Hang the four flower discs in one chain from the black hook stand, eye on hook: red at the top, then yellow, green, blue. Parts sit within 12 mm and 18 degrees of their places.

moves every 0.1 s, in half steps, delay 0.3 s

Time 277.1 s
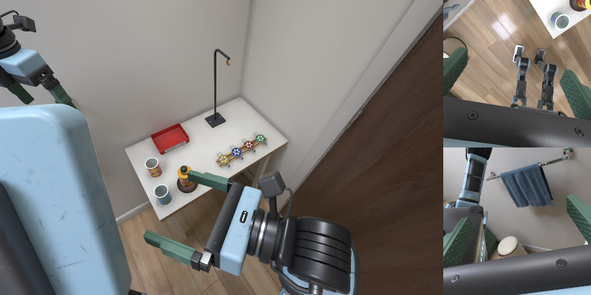C555 R480577280406512533535524591110e554644255 L400583337500600500597500474110e345564296

B522487563
B524486570
B525485574
B526484575
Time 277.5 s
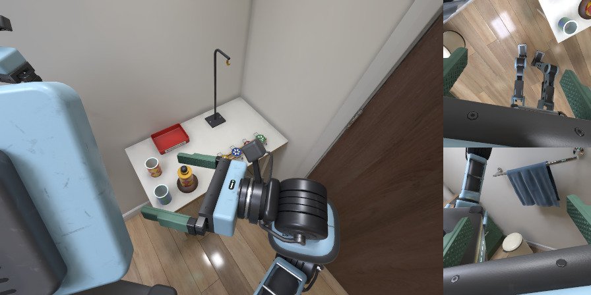C555 R475577290403512522524524594110e552644273 L389583337500600500599500486110e340564291

B525485574
B524486570
B522487564
B519488556
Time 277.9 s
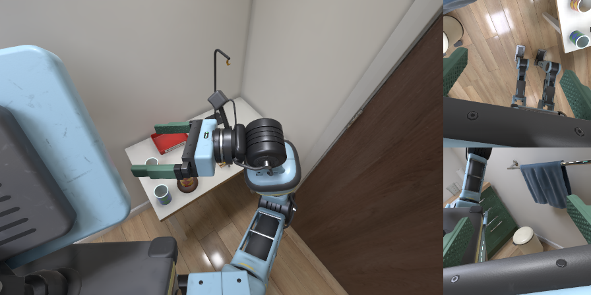C555 R462577309401512497500524597110e538644315 L367583334500600500599500510110e330564275

B515490546
B511493534
B507496520
B502498508
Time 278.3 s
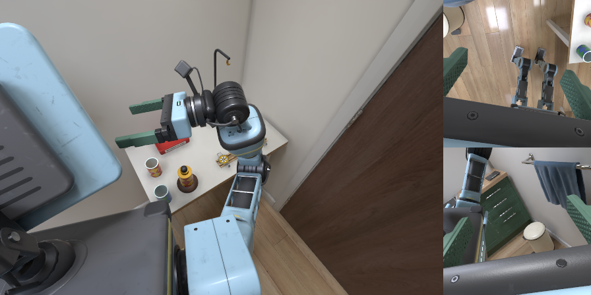C555 R448577321403512479482525595110e524644340 L351583328500600499596500529110e326564264

hold
hold
hold
hold
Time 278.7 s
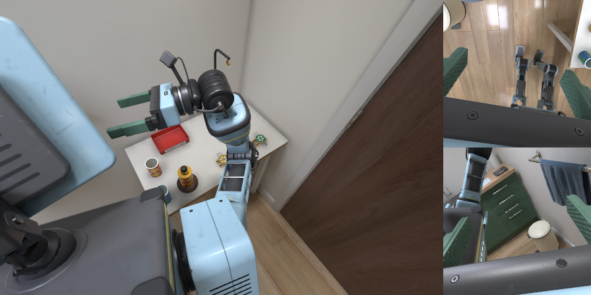C555 R444577324404512473477525594110e520644344 L346583326500600499594500534110e325564261

hold
hold
R503502501500500500460
R514512507500504496460
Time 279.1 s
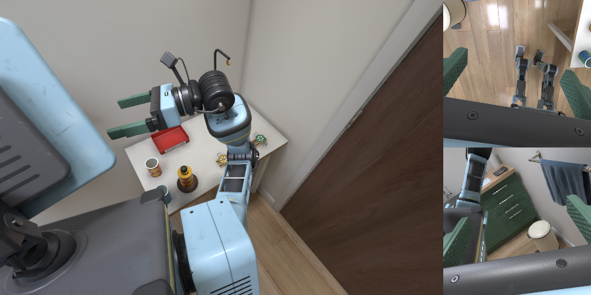C555 R444577324404512474477524594110e521644344 L346583325500600499594500534110e325564261

R529524516499508494460
R545538524501512491473
R556548530501516487500
R566556537500518485500
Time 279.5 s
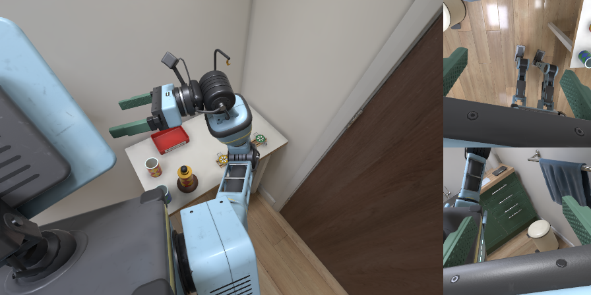C555 R446578324404513475479525595093e522644344 L346583325500600500594500534110e325564261

R574562540500520485500e560534453
R575564542500520485500e554534449
R575564542499522483500e549532446
R575564544499522483500
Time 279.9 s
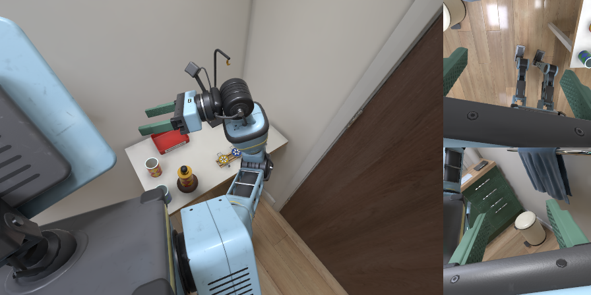C555 R457588331403521486491526596066e535650336 L346583325500600500594500534110e325564261

R575566544501522482500
R575566544502522484500
R575566544500522485500e543522438
R575566544500522485500e546518435
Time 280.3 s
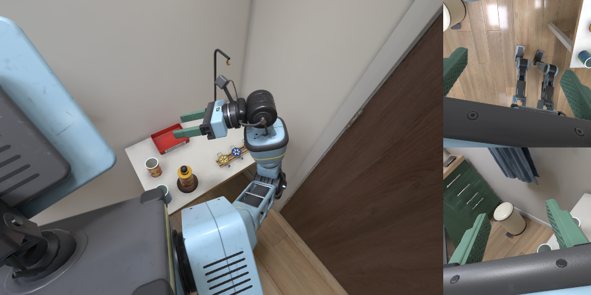C555 R476604341406534503512526596066e547659322 L346583325500600500594500534110e325564261

R575566544500524485500e544512431
R575568544500524485500e533512436
R574568545502522484500e532508436
R572568545503522486500e522510445
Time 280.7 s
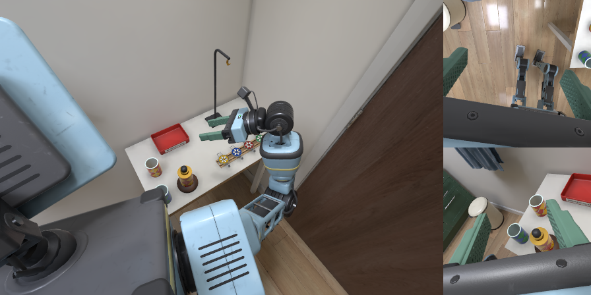C555 R493618351412544518531523592066e556664308 L346583325500600500594500534110e325564261

R574568545501524487500e508516457
R574570545501524487500
R572570545501524487500
R570570546501524487500
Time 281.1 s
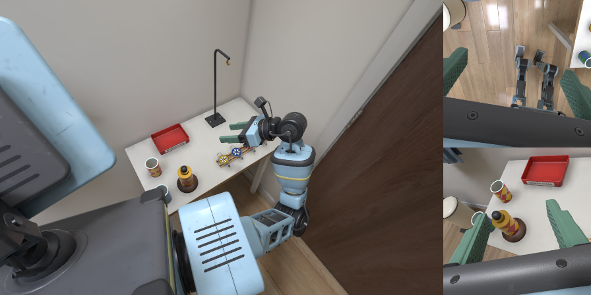C555 R509633361421552533548518586066e560667296 L346583325500600500594500534110e325564261

R568572547503526486500
R565574546503526488500
R564574547503524488500
R560578548502524488500e485520485
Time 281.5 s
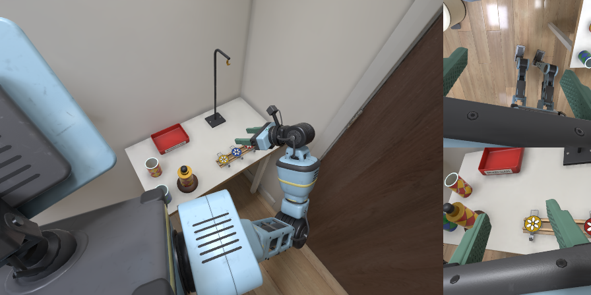C555 R525649371434559547564512576066e559671289 L346583325500600500594500534110e325564261

R551578548502524488500e481520491
R539574544502520490500
R525566539503514492500
R511554530503508497500
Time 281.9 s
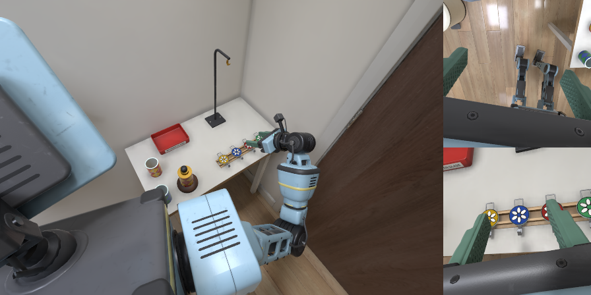C555 R538666381449563558578505563066e556675286 L346583325500600500594500534110e325564261

R501540523
R497522512
hold
hold
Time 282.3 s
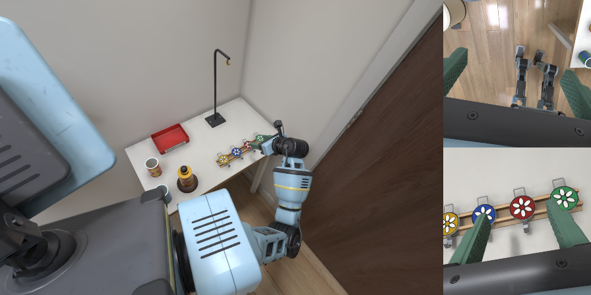C555 R543679388457564564583500556066e553677285 L346583325500600500594500534110e325564261

hold
R494516507
R487532514498498501500
R482546523e480512513
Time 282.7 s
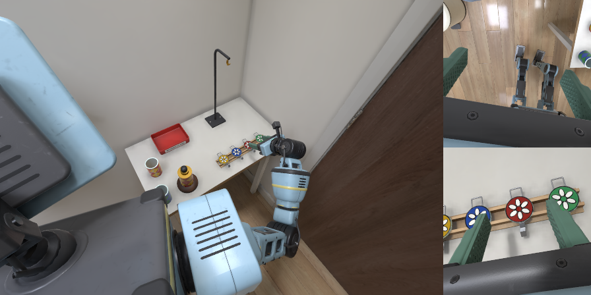C555 R542681389457564564583500556066e553677285 L346583325500600500594500534110e325564261

R479552527500498500500e476514515
R479552527e480512513
R483546522e481510512
R487536516
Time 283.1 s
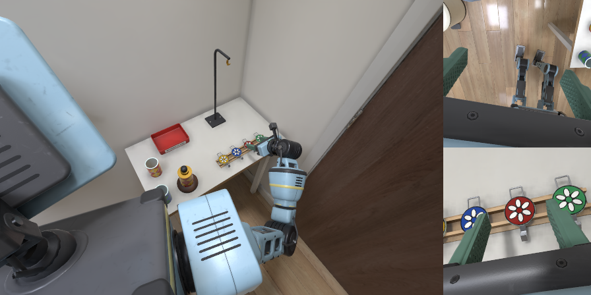C555 R539688393456564563582501557066e550679288 L346583325500600500594500534110e325564261

R492524512
R496512506
hold
hold
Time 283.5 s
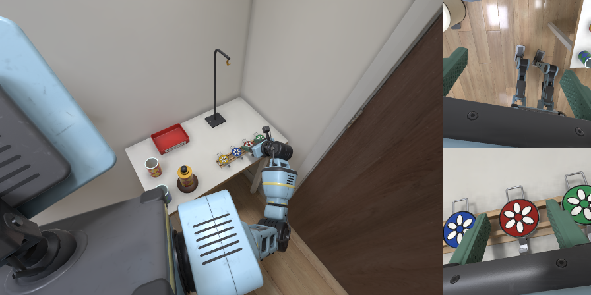C555 R536697397456564563582500557066e546681290 L346583325500600500594500534110e325564261

R500500500500500500476
hold
hold
R500500500
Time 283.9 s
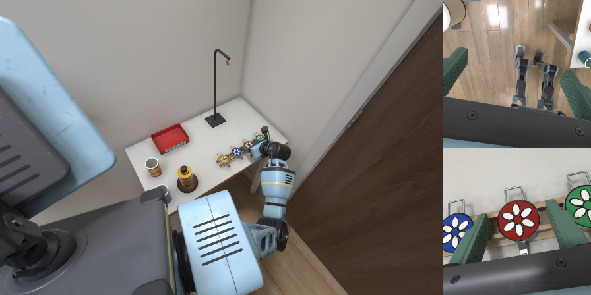C555 R536698398456564563582500557066e546681290 L346583325500600500594500534110e325564261

hold
hold
R500480500503500501500
R498460501506500504500
R494440501513500510500
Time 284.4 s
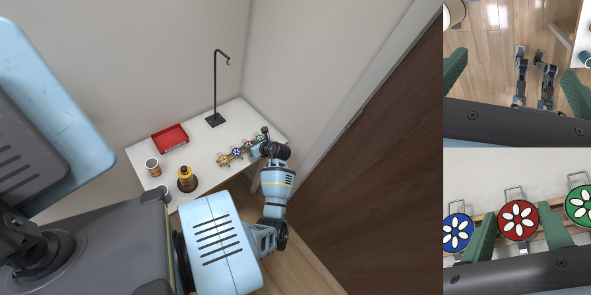C555 R535698398456564563582500557049e546681290 L346583325500600500594500534110e325564261

R490426502522500515500e490508498
R488414503526500519500e482512499
R486408504528500521500e481512502
R482408503530500520500e480512504
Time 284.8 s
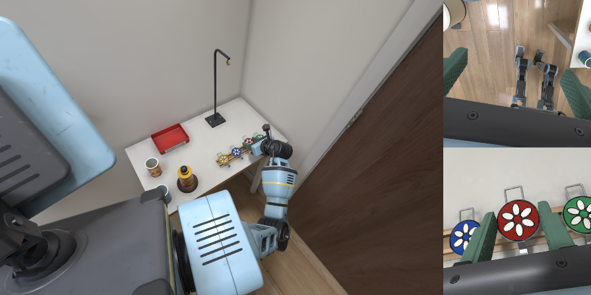C555 R535688398453557567582500557049e546681289 L346583325500600500594500534110e325564261

R480408504530500520500e476512510
R479408507528500521500e474510515
R479408507528500521500e472508521
R477408508528500521500e469508524
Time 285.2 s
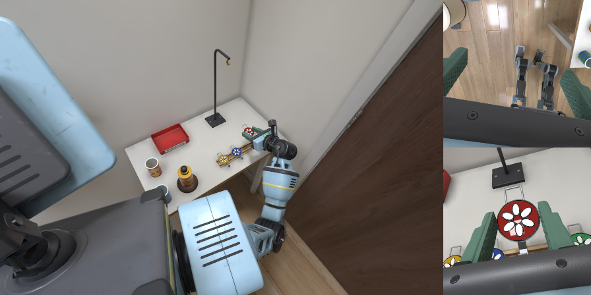C555 R531669399446535577582500557049e542684290 L346583325500600499594500534110e325564261

R476410510530500520500e467506529
R473412514530500520500e465504535
R472412516528500521500e462502538
R472414521528500521500e460498543
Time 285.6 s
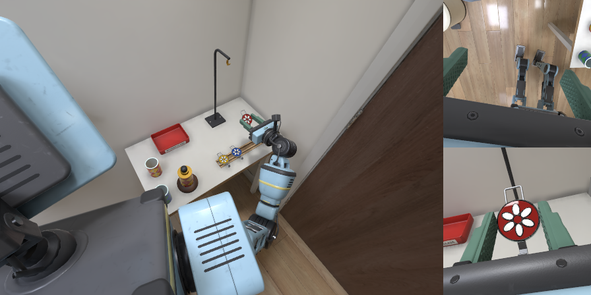C555 R527651400443512582582501557049e537685294 L346583325500600500594500534110e325564261

R472416525528500521500e457494547
R472424527528500519500e453492548
R472432527525500518500
R479448527520500516500
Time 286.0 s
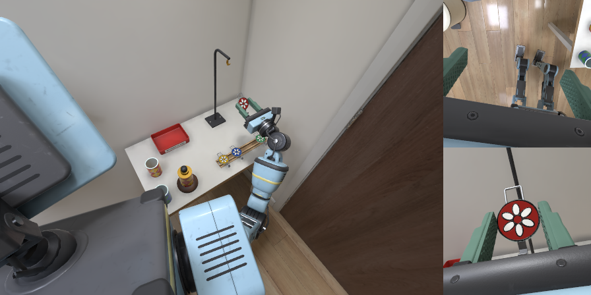C555 R521632404443486581582500557049e529686302 L346583325500600499594500534110e325564261

R483462522515500511500
R490480513509500505500
hold
hold
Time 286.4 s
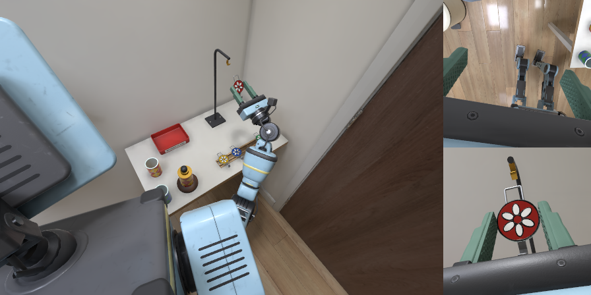C555 R515616410447463576582501557049e519683313 L346583325500600499594500534110e325564261

hold
hold
R492490512
R486480523501500502500
R482482529503500503500
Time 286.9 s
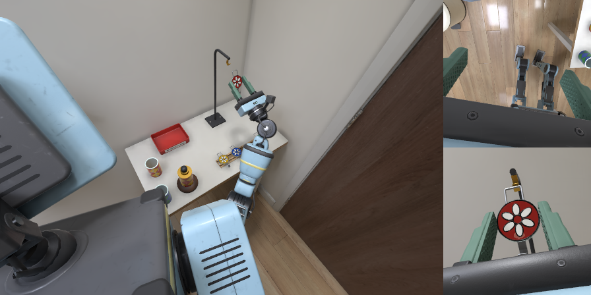C555 R514614411447460575582500557049e518683314 L346583325500600500594500534110e325564261

R481490528506500504500
R482496525509500507500
R485502522513500510500
R488510518516500513500
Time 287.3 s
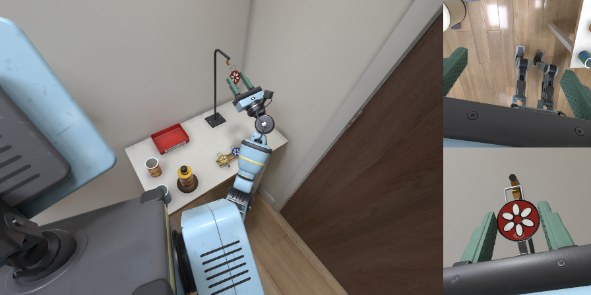C555 R511611416448458574582500558049e516680319 L346583325500600500594500534110e325564261

R490516513520500516500
R493518509520500516500
R494514507518500512500
R497508503511502506500
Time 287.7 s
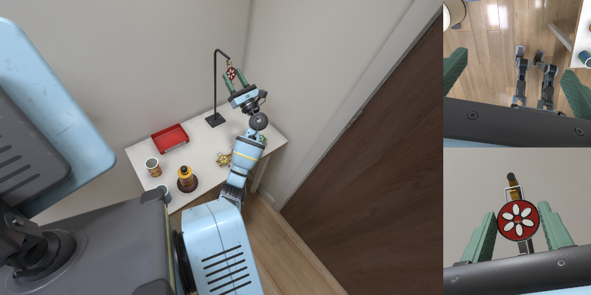C555 R508612421452446569582501558049e506679321 L346583325500600500594500534110e325564261

R500504500
hold
hold
R502504499500498500517
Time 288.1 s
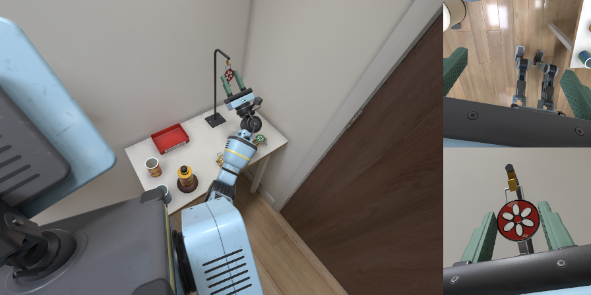C555 R507614422456435563582500557049e500678323 L346583325500600500594500534110e325564261

hold
hold
R500500500
hold
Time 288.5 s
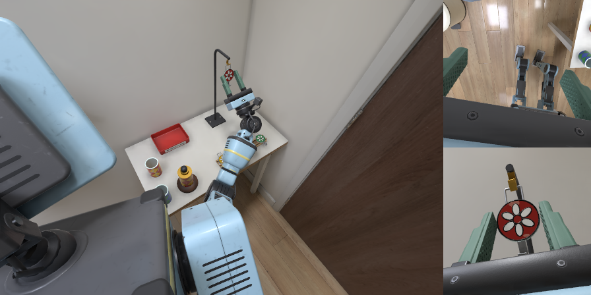C555 R507615422456435562581500558065e501678323 L346583325500600500594500534110e325564261

hold
R511504485491500495500e513512486
R521508467485500489500
R529514451478500483500
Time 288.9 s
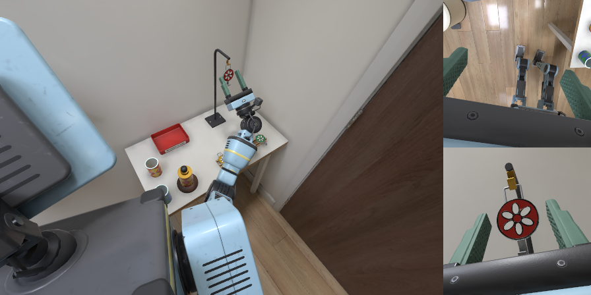C555 R507615422456436562581500558066e501678323 L346583325500600500594500534110e325564261

R529522440474500481500
R526532434472500479500e571530433
R522542434469500478500e566524430
R516550436469500478500
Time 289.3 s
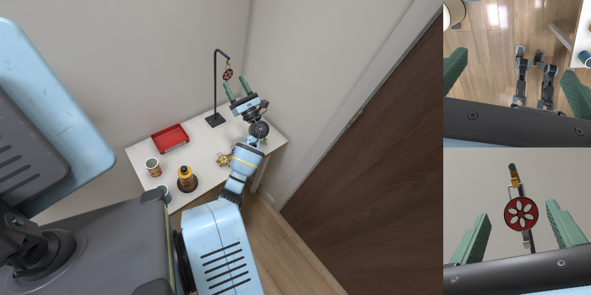C555 R513618412450451572582500558066e513684313 L347583325500600500594500534110e325564261

R513556438472500479500
R506564439472500479500
R502568443469498478500
R499570446469498478500e534504438
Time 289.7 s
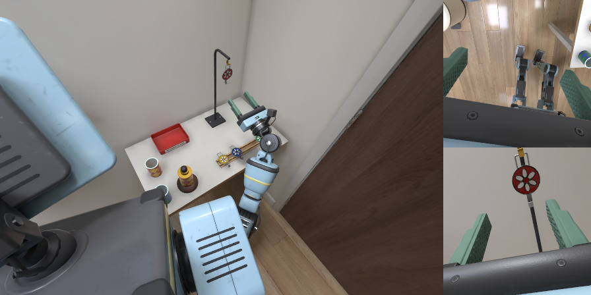C555 R517629398445477580582500557066e526689297 L346583325500600500594500534110e325564261

R495572448469500478500e525502441
R492578451469500478500
R489578455471498478500
R488580457471498478500
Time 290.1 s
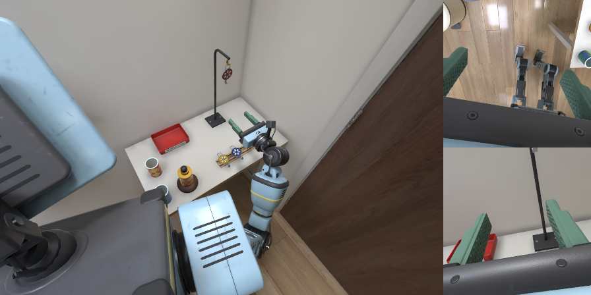C555 R517644386443505582582501557066e533690283 L347583325500600500594500534110e325564261

R485582461469500478500
R484582463470500480500e509496466
R481582467470500480500e506498473
R482582473469500478500e510496483
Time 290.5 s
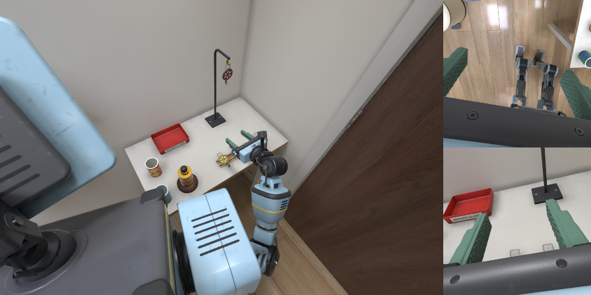C555 R514662376446533577582500557066e538689271 L346583325500600500594500534110e325564261

R481578480472500479500
R485564491478500483500
R488550498482500488500
R493526503491500493500
